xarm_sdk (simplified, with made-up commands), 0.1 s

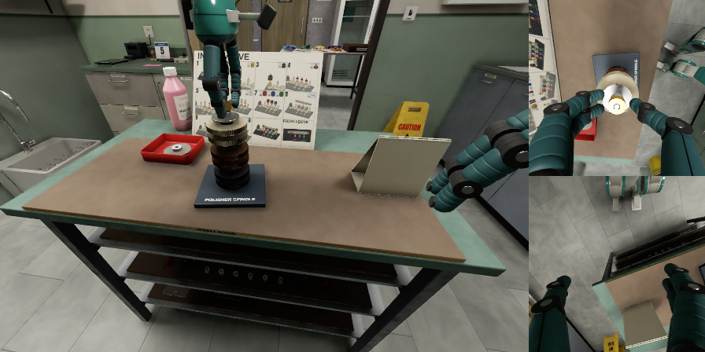R 370 -107 195, 0 0 -100, 0 100 0, 126, tips 0 -75 146, 12 74 147, -12 74 147. L 462 265 198, 0 1 -100, -93 -38 -1, 35, tips 0 27 145, 12 -25 147, -12 -25 147. Base. Camera 184 41 305, 70 38 -60, 47 -88 0
right.set_servo_cartesian([370.0, -107.1, 195.4, 180.0, 0.0, 179.9])
right.set_gripper_position(850)
right.move_thumb(0.0, -74.9, 145.6)
right.move_index(11.5, 73.6, 146.7)
right.move_middle(-11.5, 73.6, 146.7)
left.set_servo_cartesian([462.3, 265.1, 197.6, -179.6, 0.5, -67.7])
left.set_gripper_position(234)
left.move_thumb(0.0, 26.5, 145.1)
left.move_index(11.5, -25.3, 146.8)
left.move_middle(-11.5, -25.2, 146.5)
base.move(0.0, 0.0, 0.0)

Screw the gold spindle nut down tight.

right.set_servo_cartesian([369.8, -107.0, 195.5, 180.0, 0.1, 179.9])
left.set_servo_cartesian([462.3, 265.1, 197.5, -179.6, 0.5, -38.7])
left.set_gripper_position(235)
left.move_thumb(0.0, 26.6, 145.0)
left.move_index(11.5, -25.9, 146.7)
left.move_middle(-11.5, -24.4, 146.4)
base.move(-0.1, -0.1, 0.0)
